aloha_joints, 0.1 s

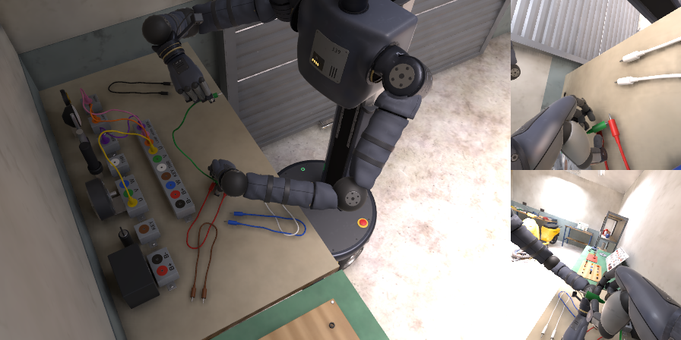R joints 65 42 -40 103 112 -75 -10, 470 -81 348, -23 43 -88, 34 88 34, 1, tips 18 34 106, 19 56 108, 6 45 63, -11 43 56, -22 42 51. L joints 44 15 -54 79 82 -75 -105, 501 -50 19, 31 -36 -88, 75 66 0, 16, tips 17 -25 106, 17 -68 107, 7 -43 74, -10 -41 66, -21 -39 59. Torso joints 757. Base. Camera 915 621 1214, -37 -44 -82, -76 65 0
[0.771, 0.257, -0.938, 1.377, 1.437, -1.305, -1.832, 0.16, 0.017, -0.025, 0.106, 0.017, -0.068, 0.107, 0.007, -0.043, 0.074, -0.010, -0.041, 0.066, -0.021, -0.039, 0.059, 1.138, 0.736, -0.696, 1.789, 1.963, -1.309, -0.182, 0.01, 0.018, 0.034, 0.106, 0.019, 0.056, 0.108, 0.006, 0.045, 0.063, -0.011, 0.043, 0.056, -0.022, 0.042, 0.051, 0.757, 0.000, 0.000, 0.000]

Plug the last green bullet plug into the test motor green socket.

[0.769, 0.254, -0.940, 1.370, 1.434, -1.301, -1.837, 0.16, 0.017, -0.025, 0.106, 0.017, -0.068, 0.107, 0.007, -0.043, 0.074, -0.010, -0.040, 0.065, -0.021, -0.039, 0.059, 1.138, 0.736, -0.695, 1.789, 1.963, -1.309, -0.183, 0.00, 0.019, 0.043, 0.102, 0.020, 0.048, 0.104, 0.006, 0.045, 0.063, -0.010, 0.043, 0.055, -0.021, 0.042, 0.051, 0.757, 0.000, 0.000, 0.000]
